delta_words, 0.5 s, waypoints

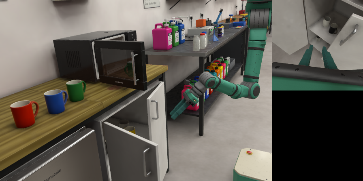R 162 610 1246, -70 71 -2, -3 1 100, 36. Camera 1380, -3 33 94, 100 8 0

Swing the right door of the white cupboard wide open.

R left 33 down 25 away 107 tipaway 1 cw 15
